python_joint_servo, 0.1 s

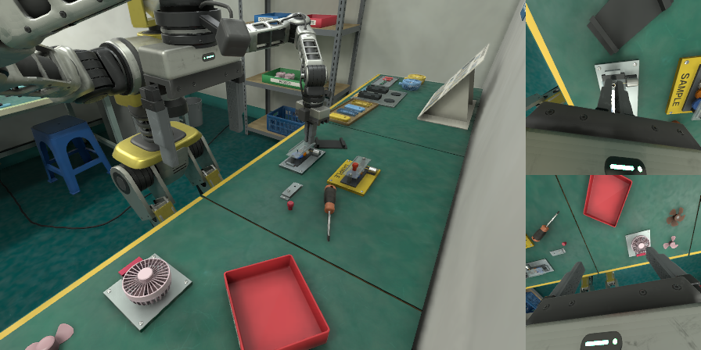R joints 119 49 -94 88 -71 108 -136, 452 -274 314, 0 0 -100, -7 -100 0, 110. L joints 106 65 -123 120 -93 71 -58, 367 275 54, 0 0 -100, 92 -38 0, 7. Torso joints 375. Base. Camera 709 -515 485, -46 68 -56, 83 55 -1
right.servo_j([2.075, 0.864, -1.649, 1.530, -1.247, 1.885, -2.367])
right.gripper.move(0.110)
left.servo_j([1.851, 1.128, -2.139, 2.095, -1.624, 1.237, -1.020])
left.gripper.move(0.007)
torso.move(0.375)
base.move(0.000, 0.000, 0.000)

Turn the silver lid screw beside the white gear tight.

right.servo_j([2.075, 0.862, -1.649, 1.529, -1.247, 1.885, -2.367])
left.servo_j([1.843, 1.130, -2.133, 2.091, -1.626, 1.237, -1.191])
left.gripper.move(0.000)
